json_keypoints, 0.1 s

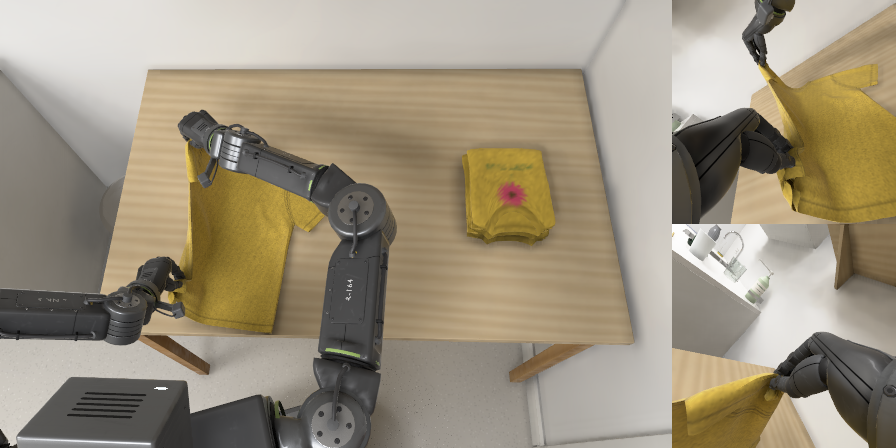R 718 -63 992, 39 25 -89, 74 48 47, 0, tips 15 32 105, 17 45 106, 4 42 106, -10 38 103, -23 39 92. L 439 23 929, 7 -19 -98, -98 15 -10, 0, tips 10 -33 105, 17 -44 106, 6 -45 106, -11 -39 102, -23 -40 91. Base. Camera 20 -228 1952, 40 -7 -91, -26 -96 -4
{"right": {"points": [670.7, -93.4, 1098.0, 710.2, -67.9, 987.1, 725.0, -58.3, 996.4], "thumb": [14.8, 32.3, 105.2], "index": [17.1, 45.0, 106.3], "middle": [3.6, 41.5, 106.1], "ring": [-10.4, 38.1, 102.6], "little": [-22.7, 39.4, 91.7]}, "left": {"points": [430.9, 46.5, 1046.5, 429.1, 25.0, 928.1, 448.8, 21.9, 930.0], "thumb": [10.4, -32.6, 105.1], "index": [17.0, -44.4, 106.1], "middle": [5.5, -45.0, 106.3], "ring": [-10.9, -38.9, 102.3], "little": [-23.4, -39.7, 91.5]}, "base": [0.0, 0.0, 0.000]}

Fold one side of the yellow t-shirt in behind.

{"right": {"points": [676.2, -74.1, 1084.2, 716.1, -47.8, 973.7, 730.8, -38.1, 983.1], "thumb": [17.9, 68.0, 84.5], "index": [16.0, 22.6, 95.6], "middle": [4.3, 30.3, 99.8], "little": [-22.6, 39.4, 91.7]}, "left": {"points": [436.1, 61.6, 1032.3, 433.7, 39.5, 913.9, 453.4, 36.8, 915.7], "thumb": [17.7, -68.9, 84.6], "index": [16.2, -23.6, 96.2], "middle": [4.3, -32.9, 99.8], "ring": [-10.5, -38.2, 102.6]}, "base": [0.1, 0.1, 0.000]}
